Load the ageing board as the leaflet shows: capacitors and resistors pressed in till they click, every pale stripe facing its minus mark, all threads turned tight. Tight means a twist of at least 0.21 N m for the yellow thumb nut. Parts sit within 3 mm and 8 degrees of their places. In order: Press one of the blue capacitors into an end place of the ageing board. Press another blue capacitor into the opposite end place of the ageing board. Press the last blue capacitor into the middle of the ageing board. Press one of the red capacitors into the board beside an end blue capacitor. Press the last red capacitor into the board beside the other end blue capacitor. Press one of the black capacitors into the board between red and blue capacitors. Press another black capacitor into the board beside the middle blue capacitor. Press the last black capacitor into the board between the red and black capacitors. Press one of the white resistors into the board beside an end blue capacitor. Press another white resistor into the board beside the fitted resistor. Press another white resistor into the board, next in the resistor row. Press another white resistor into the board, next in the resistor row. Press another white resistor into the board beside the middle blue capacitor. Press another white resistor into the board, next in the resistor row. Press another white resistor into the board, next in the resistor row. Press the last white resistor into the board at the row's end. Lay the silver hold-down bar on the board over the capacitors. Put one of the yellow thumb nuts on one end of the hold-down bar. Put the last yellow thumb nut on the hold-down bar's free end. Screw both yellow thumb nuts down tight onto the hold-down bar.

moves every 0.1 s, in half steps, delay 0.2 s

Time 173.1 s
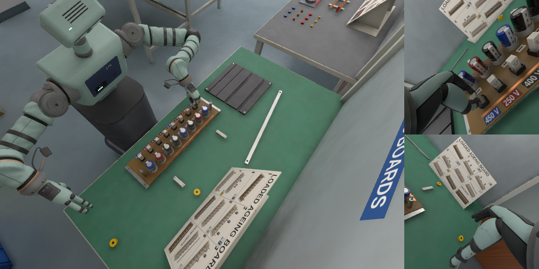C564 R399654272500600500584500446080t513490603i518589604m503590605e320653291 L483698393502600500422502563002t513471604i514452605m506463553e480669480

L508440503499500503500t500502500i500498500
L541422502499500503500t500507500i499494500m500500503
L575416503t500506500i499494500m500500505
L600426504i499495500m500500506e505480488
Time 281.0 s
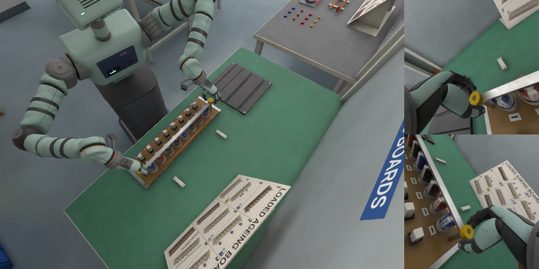C564 R431687304500600500596500471035t512515605i520563606m506564606e337653325 L503687390500600500404500529035t513485605i520437605m505437605e498608462

hold
hold
hold
Rt500503500i500498500m500497500 Lt500496500i500501500m500502500
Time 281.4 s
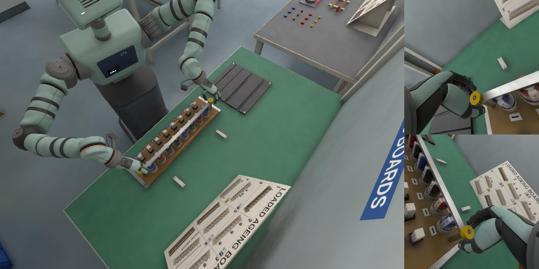C564 R431687304500600500596500471035t512515605i520563606m506564606e337653325 L503687390500600500404500529035t513485605i520437605m505437605e498607462

Rt500506500i500494500m500494500 Lt500493500i500505500m500505500
hold
R499496501t500505500i500494500m500494500 Lt500494500i500505500m500505500
Rt500505500m500494500 Lt500499500i500505500m500505500
Rt500505500i500499500m500499500 Li500505500m500505500
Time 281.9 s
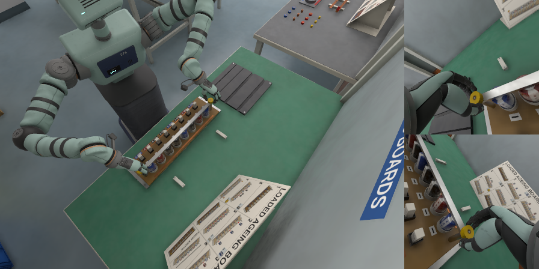C564 R431687304500600500596500471026t512520605i520559606m506559606e337653325 L503687390500600500404500529026t513480605i520441605m505441605e498607462

Rt501508498i499494499m500495498 Lt500496499i499501500m500502500
Rt502520493i498488496m499489495 Lt501482495i499506498m500506497
Rt504530487i498482494m499484492 Lt503471489i498511496m499511494
Rt504530487m499484493 Lt503467486i498515495m499515493
R499496501500502500500t504530487i498482494m499483493 L499496501500502500500
R499496501500518500500 L500496503500518500500i498515495
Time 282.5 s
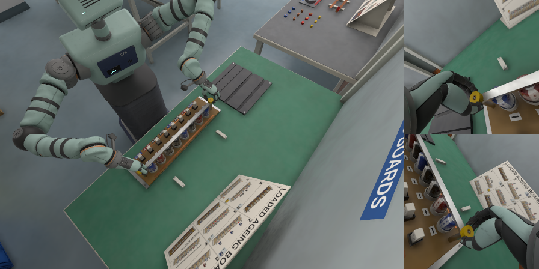C564 R431687304500600500596500471020t512524604i520556605m505556605e337653325 L503687390500600500404500529021t513477605i520444605m505444605e498607462

R499496501500538500500i496483494 L501496501500538500500
R499496501500548500500t505530486 L500496500500548500500
R499496501500550500500 L499496501499550501500
R497496500500550500500 L499496501497550500500e511520542
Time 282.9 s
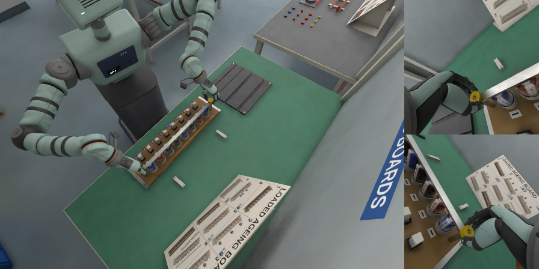C564 R431687304500600500591500458018t510524604i522555605m505556606e337652325 L503687390500600500409500542019t514477605i521445605m504445605e499609466

R497496500499550501500t510530487m500483492 L499496501499552499500
R497496500499552501500 L499496501500552500500t498469486
R497496500500552500500t513529487 L500496500500552500500
R497496500500552500500 L499496501500552500500
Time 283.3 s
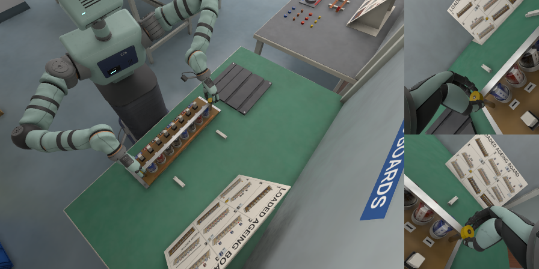C564 R431687304500600500569500428017t506525603i521555605m505556606e340649325 L503687390500600500431500573019t517476604i521445605m504445605e502614475

R497496500500550500500 L499496501500550500500t495469486
R496496501500534500500t515530487i496483494 L497496500497534500500
hold
R496496501500504500500t517530486 L496496499500504500500t493470486i497516494m501511495
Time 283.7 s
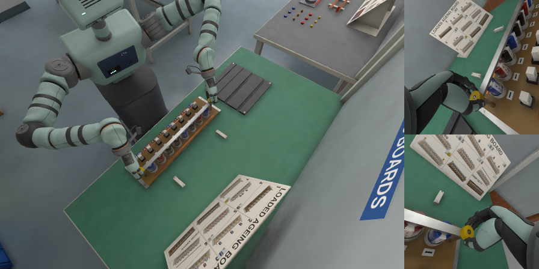C564 R431687304500600500537500407017t505525603i521555605m506555605e347647325 L503687390500600500463500593018t519476604i521444605m504446604e503617482

hold
Rt519530486m498483492
R497496500500500500500 L497496500500500500500t492469486
hold
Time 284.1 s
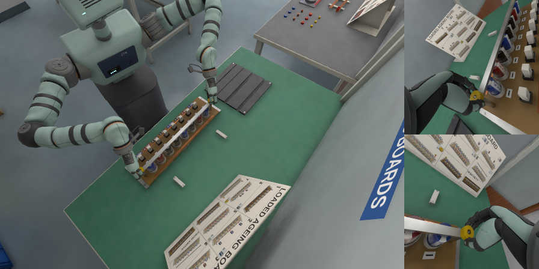C564 R431687304500600500532500405017t505525603i521555605m506556606e348646325 L503687390500600500469500595018t519476604i520444605m504447604e503618483

Rt518531485i496483493 Lt491470486
hold
Rt514531486i497483494m500484493 Lt493471487
Rt507516495i499492497m500492497 Lt496486496i499508498m501505498
R494498500t499500500i501500500m499500500 Lt501500500i500499500m500499500
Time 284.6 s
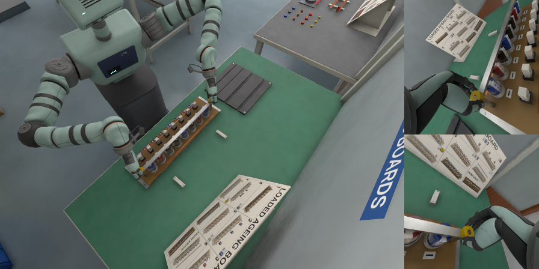C564 R431687304500600499533499406019t511524604i520555605m504556606e348646325 L503687390500600499468500595018t517476604i520444605m504446605e503618483

Rt499499500i500501500m499501500 Lt501501500
Rt500499500i499502500m500502500 Lt500501500i500498500m500498500
Rt500498500i499502500m500502500 Lt499501500i500498500m500498500
Rt500497500i499503500m500503500 Lt499502500i500497500m500496500
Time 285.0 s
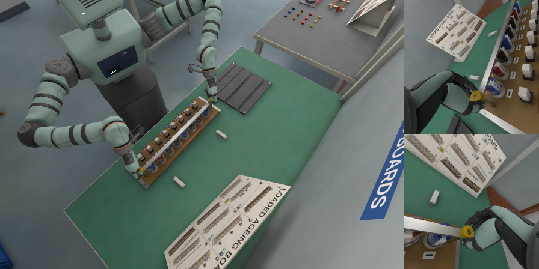C564 R431687304500600499532499405022t510522604i522556606m504557606e348646325 L503687390500600500469500595022t518479605i520442605m504446605e503618483

Rt501492500i499507500m500507500 Lt497507499i500494500m500492500
Rt502494500m501505500 Lt495507499i500497500m501494500
Rt502497500i500503500 Lt496504500i500498500
Rt502500500
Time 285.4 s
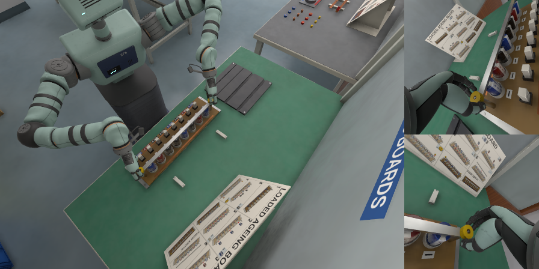C564 R431687304500600500532500405029t510518605i520560606m504561606e348646325 L503687390500600500469500595029t517481605i520439605m504441605e503618483

R499496501500472500500m500500499 L497498503500472500500t499499500m501499500
R499496501501428501500 L496498501501426501500
R496496501501400501500 L496494499500398500500
R494496500501390499500 L494494497500390497500e479454405
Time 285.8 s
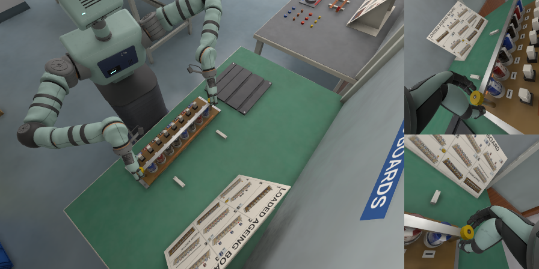C564 R431687304500600500540500408035t512515604i520564606m505564606e346647325 L503687390500600500461500592036t513485604i520437605m505437605e503618482

R497496497500418497500 L496494499500418497500
R499496499499464496500 L500494500500464497500
R500496503500490497500
L500498506
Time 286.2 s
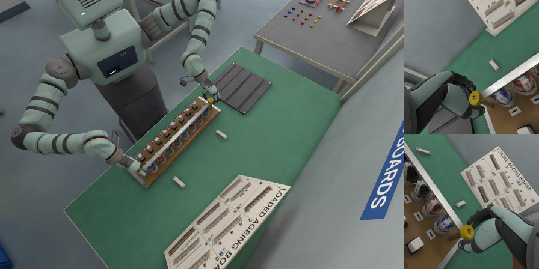C564 R431687304499600500590501456035t512516604i520564606m505563605e338652325 L503687390499600499410500544035t513485604i520437605m505437605e500610467

R500496503
hold
hold
hold
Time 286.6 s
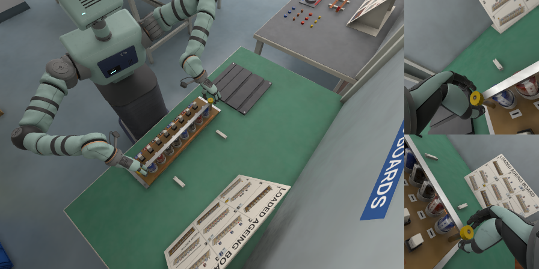C564 R431687304500600500592500460035t512516604i520564606m505563605e337652325 L503687390500600499409500541035t513485604i520437605m505437605e499609466

L499498501
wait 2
Rt500503500i500496500m500497500 Lt500497500i500504500m500503500
Rt500505500i500494500m500496500 Lt500495500i500505500m500504500
Rt500505500i500494500m500496500 Li500505500
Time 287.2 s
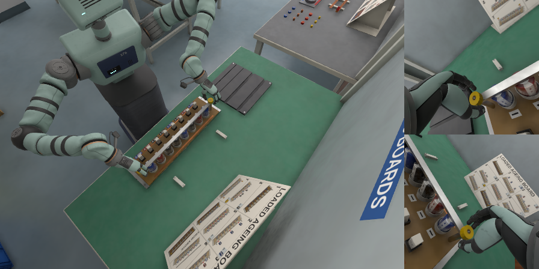C564 R431687304500600500592500460035t512516604i520564606m505563605e337652325 L503687390500600499409500541035t513485604i520437605m505437605e499609465

Rt500505500i500494500m500496500 Lt500496500i500505500m500504500
Rt500504500i500493500m500496500 Lt500497500i500505500m500504500
Rt500504500i499499499m500496500 Lt500497500i500506500m500504500
Rt500499500m501498500 Lt500501500i500500499m500504500
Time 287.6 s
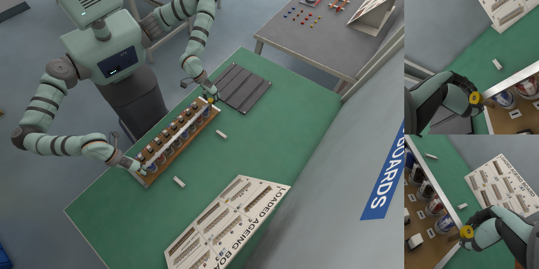C564 R431687304500600500592500460025t513521605i521558606m505559605e337652325 L503687390500600500409500541026t513480604i520442605m505441605e499609465

Rt501512496i498491497m500495498 L499498501t500494499i499504499m500502500
Rt502523492i498484496m500491496 Lt501482495i498510497m500507497
Rm499490496 Lt502472490i498515495m499511495
R499496501500504500500 L499496501500504500500t502478492i499512496m500509496
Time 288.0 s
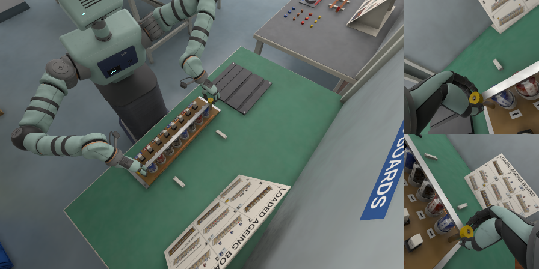C564 R431687304500600500592500460022t513522604i520557605m505557605e337652325 L503687390500600499409500541024t513480604i520444605m505444605e499609465

R497496503500520500500t502522492i498485495 L500496503500520500500t502478492i498512496m500510496
R497496503500536500500t502523492 L500496503500536500500t502477492
R499496501499544501500t503525490i497484494m500489495 L499496501500542500500t501474491i498514496m500511496
R499498501499544501500t505528488i497483494m500488495 L499496501500544500500t500476492i498513496m500509496
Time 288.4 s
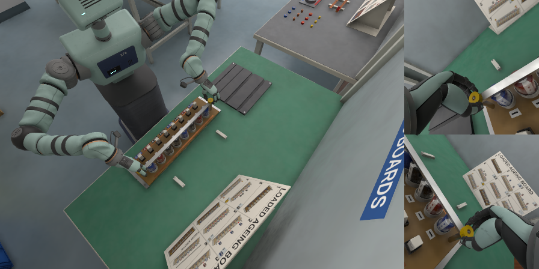C564 R431687304500600500589500454019t512523604i521556606m504556605e337652325 L503687390500600500412500547020t514478604i521446605m505445604e500610467

R497496500500544500500t507525490i497485495m500489495 L497496500500544500500t499474490i498514495m500510496
R496496499500544500500t509528489i497484495m500487495 L497496500500544500500t497472488i497516494m500511495
R496496499500544500500t511529488m500486494 L496496499500546500500t496470487i498518494m500512495
R494496500500546500500t513529488 L496496499499546499500t494471487
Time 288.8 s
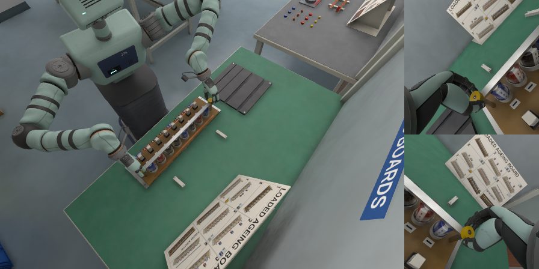C564 R431687305500600500569500428018t507524603i522554605m505557605e340650325 L503687390500600500431500572019t519477604i520445606m505446604e503615475

R494496500500546500500t515529487i495486494m499485493 L494496500497544500500
R493496499500542500500t517528487i495486494m498484493 L494496500499540501500e501506510
R493496499499526501500 L497496500500526500500t491471488i496516494
Rt519528488i495483494
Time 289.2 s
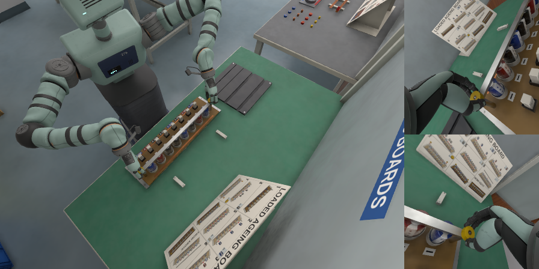C564 R432687305500600500542500409016t503526603i523552605m507558605e346647325 L503687390500600499459501591017t521476604i522446606m505447604e504618482

Lt489471487i497514494
Rt519528487i495481492m499487494
Rt513521492i496486495m500491496 Lt492479492i498510496m500508496
Rt504506499i499496499m500498499 Lt497494498i499503499m500502499
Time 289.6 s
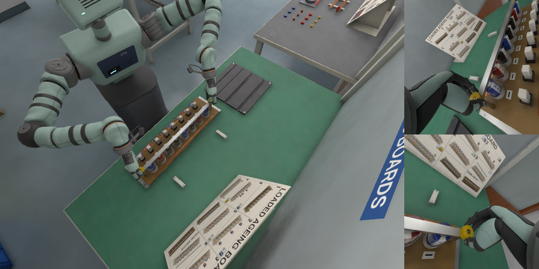C564 R431687304500600499532499405016t505526603i522555606m505555604e348646325 L503687390500600499469501595016t521476604i521448605m505447604e504618482

Rt500499500i500501500m501501500 Lt500501500i499499500m500499500
Rt500499500i500501500m500501500 Lt500501500i500499500m500498500
Rt501498500i500502500m500502500 Lt499502500i500498500m500498500
Rt501498500i500502500m500502500 Lt499502500i500498500m500497500
Rt503493500i500506499m500506500 Lt497506500i500493500m500494500
Rt506487501i500512499m500512501 Lt493511501i500488500m500488501
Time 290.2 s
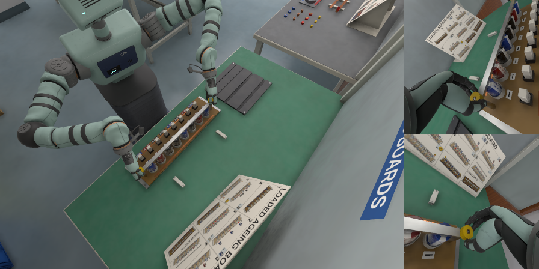C564 R431687304500600499532499405021t504523603i522557606m505557604e348646325 L503687390500600499469501595022t522479604i520445605m505444604e504618482

Rt506486501i498513499m500514501 Lt493512501i500487500m501487501
Rt505490501i498508500m500509501 Lt494509500
Rm500503500 L497496503t497504500
Rt502498500 Lt498501500
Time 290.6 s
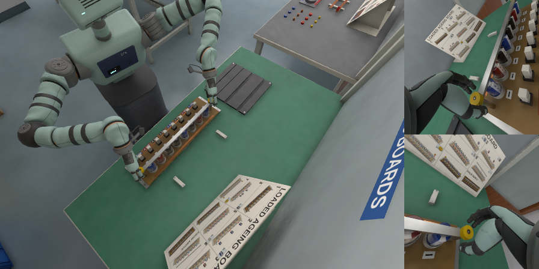C564 R431687304499600499531500405046t510511604i521569605m505570605e348646325 L503687390500600499469501595045t516490605i520432606m505432605e504618482

hold
Rt501500500 Lt499500500
R499492501 L499492501
R499470501 L499470501
R496442501 L496444504
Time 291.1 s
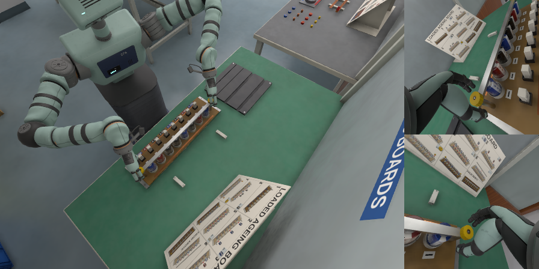C564 R431687304500600499531500405050t512508604i520571605m505571605e348646325 L503687390500600499469501595050t513492605i520430605m506429605e504618483

R484414504501494499500 L493414516500502500500
R467396507501490499500 L489396528500504500500
R450394510500486500500 L481394544500506500500
R442406510500486500500 L479406555501506499500
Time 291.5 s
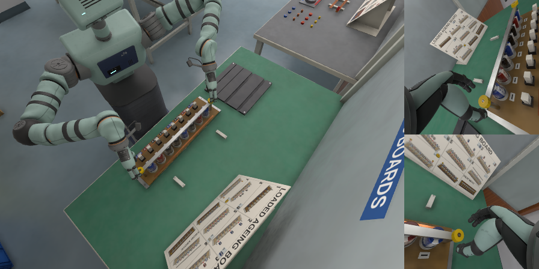C564 R430676304500600500533500406050t512508604i520571605m505571605e347641325 L503676391500600499470501595050t513492605i520430605m506429605e502616487

R448442510501490501500 L481440549503506500500
R462476507501494501500 L486474537
R482492501 L494492520
R494496500
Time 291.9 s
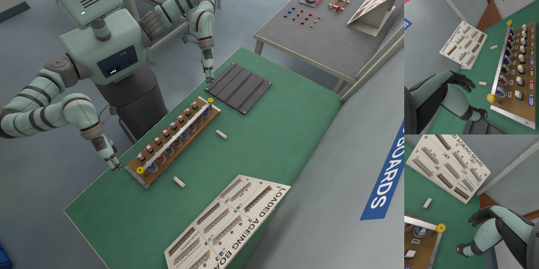C564 R419657306500600500542500409050t512508604i520571605m505571605e336632327 L499657401500600499474501596050t513492605i520430605m506429605e499617498

L499498501500500500500
hold
hold
hold
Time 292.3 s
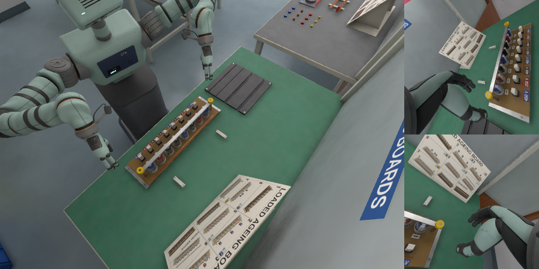C564 R417657306500600500543500410050t512508604i520571605m505571605e334632327 L498657404500600500474500597050t513492605i520430605m506429605e498618501

hold
hold
hold
hold
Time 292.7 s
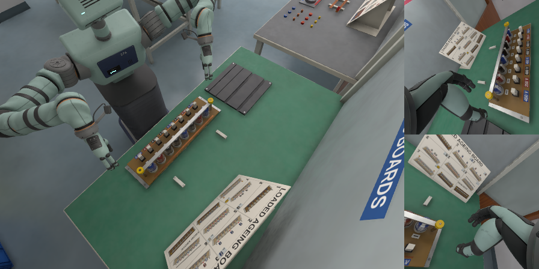C564 R417657306500600500543500410050t512508604i520571605m505571605e334632327 L498657404500600500474500597050t513492605i520430605m506429605e498618501

hold
hold
hold
hold
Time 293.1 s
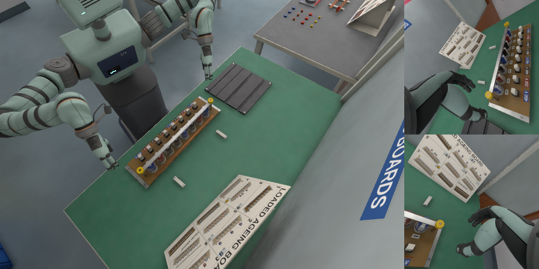C564 R417657306500600500543500410050t512508604i520571605m505571605e334632327 L498657404500600500474500597050t513492605i520430605m506429605e498618501

done
